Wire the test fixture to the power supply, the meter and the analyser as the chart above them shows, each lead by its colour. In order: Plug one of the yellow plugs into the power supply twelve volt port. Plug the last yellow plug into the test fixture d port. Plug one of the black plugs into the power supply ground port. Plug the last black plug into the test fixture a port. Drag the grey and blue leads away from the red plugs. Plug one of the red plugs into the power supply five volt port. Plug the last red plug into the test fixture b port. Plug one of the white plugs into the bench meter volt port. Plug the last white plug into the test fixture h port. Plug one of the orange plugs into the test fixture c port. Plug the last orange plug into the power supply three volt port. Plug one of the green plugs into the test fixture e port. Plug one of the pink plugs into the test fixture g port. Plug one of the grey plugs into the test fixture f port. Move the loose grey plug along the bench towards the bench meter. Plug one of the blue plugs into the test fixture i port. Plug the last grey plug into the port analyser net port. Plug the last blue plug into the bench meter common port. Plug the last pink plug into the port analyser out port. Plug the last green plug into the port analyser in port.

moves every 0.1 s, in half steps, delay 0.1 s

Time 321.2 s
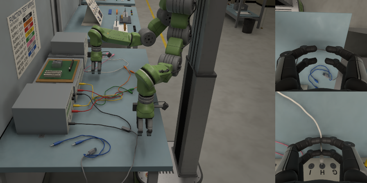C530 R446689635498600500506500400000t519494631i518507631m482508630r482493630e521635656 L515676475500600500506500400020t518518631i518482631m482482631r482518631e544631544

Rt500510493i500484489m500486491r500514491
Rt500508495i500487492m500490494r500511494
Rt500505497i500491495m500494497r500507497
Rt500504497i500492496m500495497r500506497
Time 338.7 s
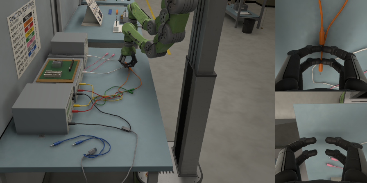C530 R498677747500600500507500400021t519482630i518518631m482518631r482482630e536626681 L493691667500600500408500460000t519507630i518494631m482493630r482508629e532632600

hold
L497478501502498501500
L489454507503496502500
L479424513507492504500
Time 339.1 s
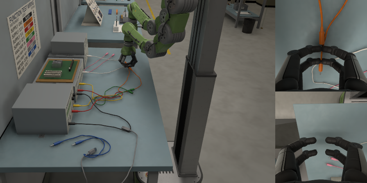C530 R498676747500600500507500400021t519482630i518518631m482518631r482482630e536626681 L493688668500600501409500459000t519507630i518494631m482493630r482508629e531632601

L474404517507490504500
L470392520507490504500t500484488i500525480m500523482r500477483
L470390520507490504500t500482486i500527477m500525480r500474481
L468388516509488505500t500480484i500529474m500528477r500472478
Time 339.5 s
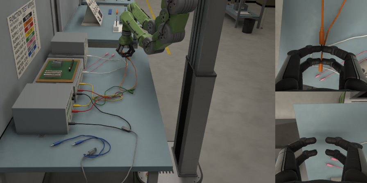C530 R498677747500600500507500400021t519482630i518518631m482518631r482482630e536626681 L487669672497600506412500453000t519507630i518494631m482493630r482508629e527625605

L466392508507486504500t500479483i500531472m500529475r500471476
L460410477505478503500
L458438444502468501500
L461482415498464499500t500481484i500529474m500527478r500473479
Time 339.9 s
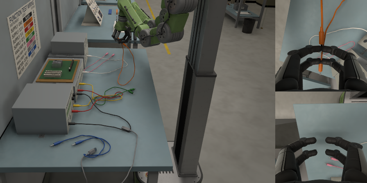C530 R498677747500600500507500400021t519482630i518518631m482518631r482482630e536626681 L478649671493599510419501441000t519507631i518494631m482493630r482508629e523619605

L468516399495464497500t500479482i500531471m500529475r500471476
L474540393494464494500
L477544395494466494500
L477548395494466494500
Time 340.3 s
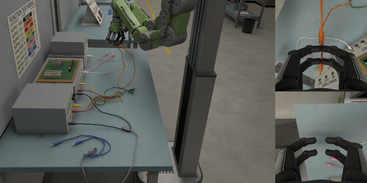C530 R498676747500600500507500400021t519482630i518518631m482518631r482482630e536626681 L471652651494600507437501423000t519507631i518494631m482493630r482508629e523623594

L476546397494466494500
L475546398494466494500
L475546398495466493500
L477548399497466494500t499480484i500530473m500528477r500472478
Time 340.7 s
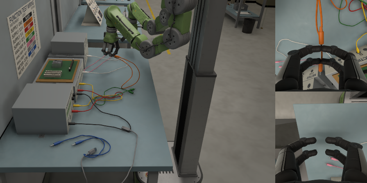C530 R498677747500600500507500400021t519482630i518518631m482518631r482482630e536626681 L466662629497600502458501409000t519507631i518494631m482493630r482508629e525629584

L479548400497466494500t499484487i500526479m500524482r500477483
L479552403495466493500t499485488i500524481m500522484r500478485
L478552405495466493500
L479554407498466492500t500483487i500526479m500524482r500476483
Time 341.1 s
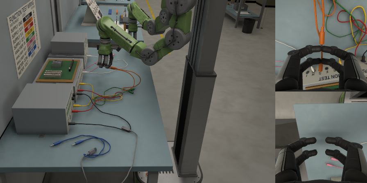C530 R498676747500600500507500400021t519482630i518518631m482518631r482482630e536626681 L461672609503600500481501402000t518507631i518494631m482493630r482508630e526634576

L478556409500466493500i500525480m500523483r500477483
L471554421500470493500t501482486i500527477m500525481r500475481
L463550435499476495500t501481484i500529474m500527478r500473478
L457538459499486497500t500479482i500531471m500530475r500471475
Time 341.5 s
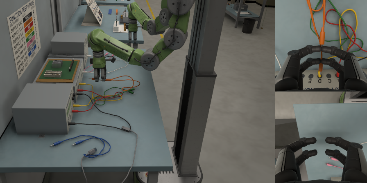C530 R498676747500600500507500400021t519482630i518518631m482518631r482482630e536626681 L456684592509600501504501400000t519507631i518494631m482493630r482508630e522637571

L458524481
L472510496
hold
L503498499t501480484i500530473m500528477r500472477
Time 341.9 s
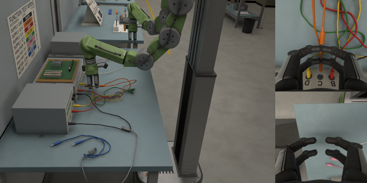C530 R498677747500600500507500400021t519482630i518518631m482518631r482482630e536626681 L448689588510599501508500400000t518507631i518494631m482493630r482508630e517636571

Lt501483487i500526479m500524482r500476482
Lt500484488i500525481m500523484r500477484
hold
Li500525480m500523483
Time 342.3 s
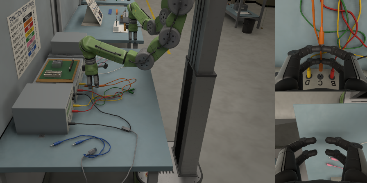C530 R499676747500600500507500400021t519482630i518518631m482518631r482482630e536626681 L449689588509600501508500400000t518507631i518494632m482493630r482508630e518636571

hold
hold
hold
hold
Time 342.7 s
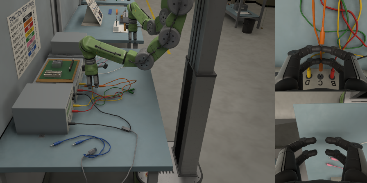C530 R498677747500600500507500400021t519482630i518518631m482518631r482482630e536626681 L448689588509600501508500400000t518507631i518494632m482493630r482508630e518636571

hold
hold
hold
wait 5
L493502496
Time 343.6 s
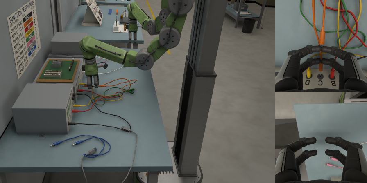C530 R498676747500600500507500400021t519482630i518518631m482518631r482482630e536626681 L449689588509600501508500400000t518507631i518494632m482493630r482508630e518636571

L482506495499502497500
L477506496
L479506497501502498500
L483502497
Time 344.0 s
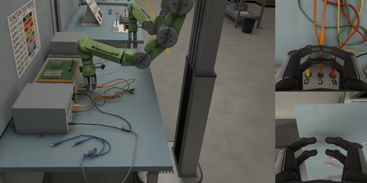C530 R498677747500600500507500400021t519482630i518518631m482518631r482482630e536626681 L444690587511599501507500400000t518507631i518494632m482493630r482508630e513634572

L490498497
hold
Lt501482486i500528477m500525480r500474480
Lt501480483i500530473m500528476r500472476
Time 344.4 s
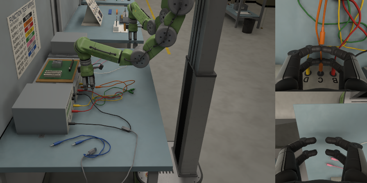C530 R499676747500600500507500400021t519482630i518518631m482518631r482482630e536626681 L443690587511599501507501400000t518507631i518494632m482493630r482508630e512633572

Lt501478481i500532469m500530473r500470473
Lt500478481
L498496499r500470474
hold
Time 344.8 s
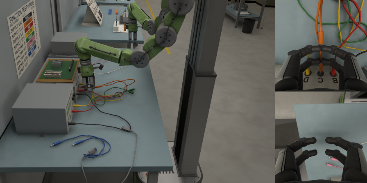C530 R498676747500600500507500400021t519482630i518518631m482518631r482482630e536626681 L443690587511599501507501400000t519507631i518494632m482493630r482508630e512633572

hold
hold
L490496497
L481494496500500500500
L474494497
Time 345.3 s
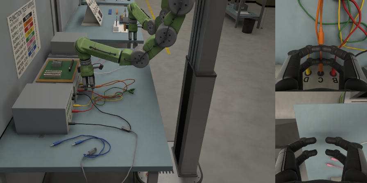C530 R499676747500600500507500400021t519482630i518518631m482518631r482482630e536626681 L442690587511599501507501400000t519507631i518494632m482493630r482508630e510632572

L476494498499500497500
L479492497
hold
L492496498
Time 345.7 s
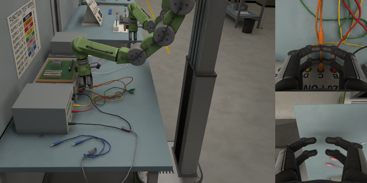C530 R499676747500600500507500400021t519482630i518518631m482518631r482482630e536626681 L440690587514599501507500400000t519507631i518494632m482493630r482508630e507631572

L497498498
hold
L497498498
hold
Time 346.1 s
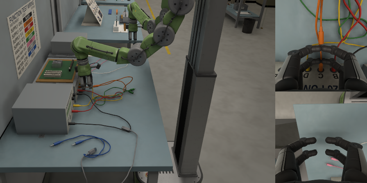C530 R499676747500600500507500400021t519482630i518518631m482518631r482482630e536626681 L440690587513599501507500400000t519507631i518494632m482493630r482508630e508631572

L497498498
Lt499480483i500531472m500528476r500471476
L501498498t499483486i500527478m500524481r500475481
L504498498t499486490i500522484m500520487r500480487
Lt500490493i500517489m500514491r500485491
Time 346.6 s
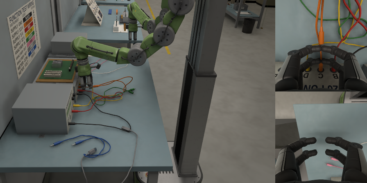C530 R498676747500600500507500400021t519482630i518518631m482518631r482482630e536626681 L440690587513599501507500400000t519507631i518494632m482493630r482508630e508631572

L505498499t500494496i500511493m500509495r500491495
L514496499t500495497i500508495m500506497r500494497
L522494501t500496497i500507496m500505497r500495497
L525488501m500505497
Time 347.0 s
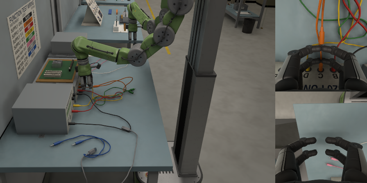C530 R498677747500600500507500400021t519482630i518518631m482518631r482482630e536626681 L441689587513599501507500400000t519508632i518494632m482492631r482508631e510632572

L523480500
L519474499i500506496m500503498r500497498
L516476500t500496498
L509484501
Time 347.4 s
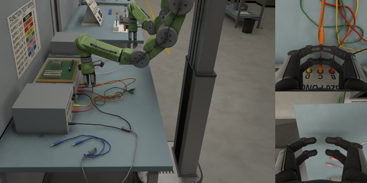C530 R499676747500600500507500400021t519482630i518518631m482518631r482482630e536626681 L445685587512599501507500400000t519508632i518494632m482494630r482506630e513633572

Lt500497498i500505497r500498499
Lm500502499
hold
L503498495i500506497m500503499
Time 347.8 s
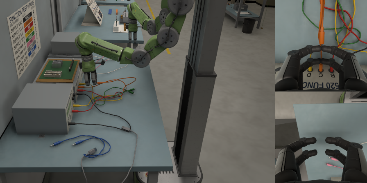C530 R498677747500600500507500400021t519482630i518518631m482518631r482482630e536626681 L446684588513599501507500400000t519508632i518494632m482494630r482507630e513633572

L512496479500500504500
L525492461499500509500
L537490440500500512500
L542488427499500513500
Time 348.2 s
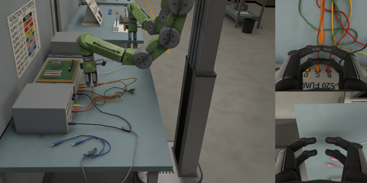C530 R498677747500600500507500400021t519482630i518518631m482518631r482482630e536626681 L449683583509600501507500400000t519508632i518494632m482494630r482507630e520636569

L541492420500500512500t500496497i500506496m500503498r500497498
L534496416499498509500t500495497i500507496m500504498r500496498
L526502414499496506500i500508495
L519506414498494503500t500494496m500505497r500495497
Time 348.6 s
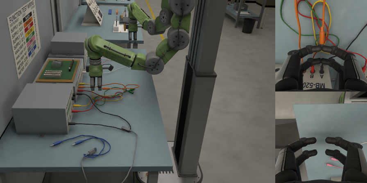C530 R499676747500600500507500400021t519482630i518518631m482518631r482482630e536626681 L456682566500600501508501400000t519508632i518494632m482494630r482507630e531639564

L516510415497492501500i500509494r500494497
L514512411498492499500r500495497
L514512411498492499500t500495497i500508495m500504498r500496498
L514510411500492500500r500495498
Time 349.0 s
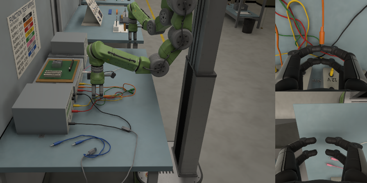C530 R498677747500600500507500400021t519482630i518518631m482518631r482482630e536626681 L459684548500600501513501401000t519508632i518494632m482494630r482506630e533639560

L515510414500492500500t500494496i500509494m500505497r500495497
L515512414498492499500t500495497i500508495m500504498r500496498
L512518419497492501500t500494496m500505497r500495497
L507526428497492501500t500495497r500496498
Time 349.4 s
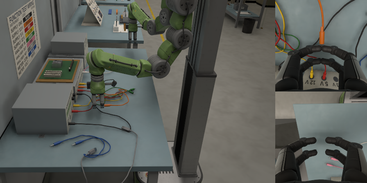C530 R498676747500600500507500400021t519482630i518518631m482518631r482482630e536626681 L461686532500600501518501402000t519508632i518494632m482494630r482506630e532639557

L501532443499492502500t500494496r500495497
L499538458500492500500i500509494
L496538470498494499500
L497534477497496501500
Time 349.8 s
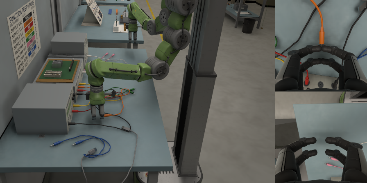C530 R498676747500600500507500400021t519482630i518518631m482518631r482482630e536626681 L462694519500600501524501403000t519508632i518494632m482494630r482506630e530639553

L499520486
L500506496500498500500t500495497i500508495m500504498r500496498
L503500499
hold
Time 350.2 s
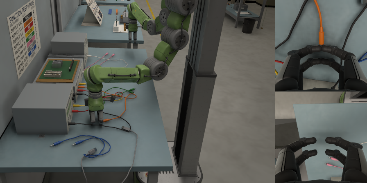C530 R499676747500600500507500400021t519482630i518518631m482518631r482482630e536626681 L461697516500600500526500403000t519508632i518494632m482494630r482506630e529639552

Lt500496497i500507496m500503498r500497498
Lt500499498i500503497m500500499r500500499
Lt500505499i500494498m500493500r500507500
Lt500510500i500489499m500489501r500511501
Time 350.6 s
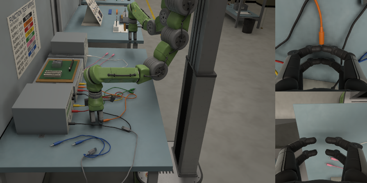C530 R498676747500600500507500400021t519482630i518518631m482518631r482482630e536626681 L461698516500600500526500403000t519508631i518494631m482493630r482507630e529639552

Lt500510500i500488500m500489501r500510501
hold
hold
Lm500499500
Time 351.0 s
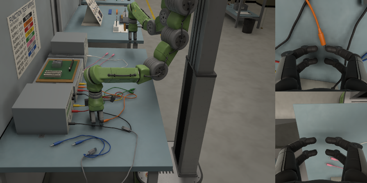C530 R498676747500600500507500400021t519482630i518518631m482518631r482482630e536626681 L461698516500600500526500403020t519518631i518483631m482483631r482517631e529640552

hold
L503482499t500499500
L506468501
L528466507
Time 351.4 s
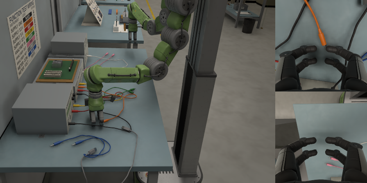C530 R498676747500600500507500400021t519482630i518518631m482518631r482482630e536626681 L461695516500600500526500403021t519518631i518482631m482482631r482518631e529639552

L554478515500498500500
L570488519500496500500
L573494521500496500500
L565498519500496500500
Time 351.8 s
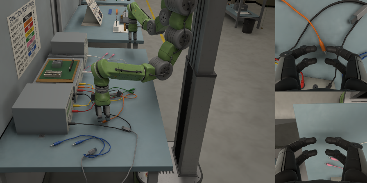C530 R498676747500600500507500400021t519482630i518518631m482518631r482482630e536626681 L472691519499600500527500404020t519518631i518482631m482482631r482518631e540641557

L551498515
L528500507501498498500
L511500501
L501500498
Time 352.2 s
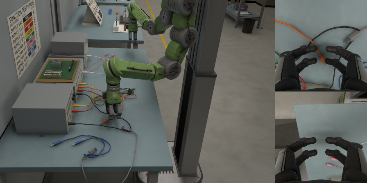C530 R499676747500600500507500400021t519482630i518518631m482518631r482482630e536626681 L481691522499600500529500404020t519518631i518482631m482482631r482518631e546642561

hold
L500500500500498500500
L499502502502490497500
L498506503504480493500
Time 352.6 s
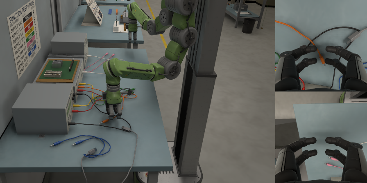C530 R498676747500600500507500400021t519482630i518518631m482518631r482482630e536626681 L480691522500600500531500405020t519518631i518482631m482482631r482518631e545642560

L495508504504468489500
L495510504505464487500
L495514504508462486500
L495518504509464489500
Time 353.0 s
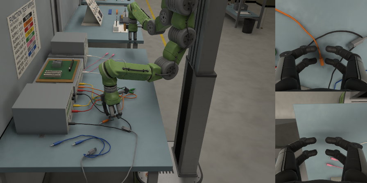C530 R498676747500600500507500400021t519482630i518518631m482518631r482482630e536626681 L479693523508600505551500414020t519518631i518482631m482482631r482518631e540641557

L496526502506476494500
L500528500
L503520499
L503508499500500500500
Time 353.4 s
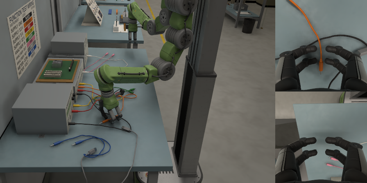C530 R498676747500600500507500400021t519482630i518518631m482518631r482482630e536626681 L478698524511599509563500422020t519518631i518482631m482483630r482517630e538642556

Lr500501501
hold
Lt500497500i500503500m500501501r500499501
Lt500495500i500505500m500504501r500496501
